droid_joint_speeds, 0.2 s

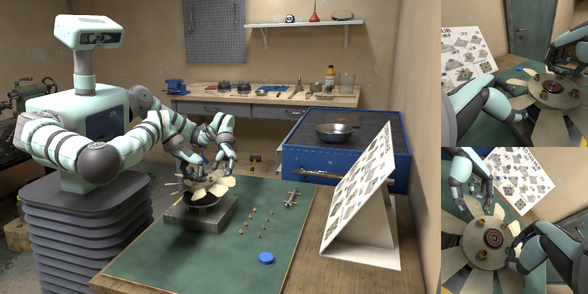R joints 85 41 -69 125 93 -123 140, 433 -37 142, 1 0 -100, 100 -2 1, 1, tips 14 28 91, 16 47 92, 6 36 54. L joints 38 42 -23 115 92 -78 63, 463 75 121, -25 -59 -76, -92 40 0, 20, tips 13 -17 104, 13 -61 105, 5 -37 57. Torso joints 245. Base. Camera 885 -912 583, -37 87 -32, 93 37 -4

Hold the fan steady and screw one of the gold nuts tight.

[-0.50, 0.17, 0.49, 0.09, -0.54, 0.72, -1.67, 0.98, -0.004, -0.025, 0.008, -0.002, 0.018, 0.008, 0.000, 0.000, 0.000, -0.01, 0.00, 0.00, 0.00, 0.00, 0.00, 0.00, 0.95, -0.002, -0.008, 0.000, -0.001, 0.006, 0.001, 0.000, 0.000, 0.000, 0.000, 0.000, 0.000, 0.00]
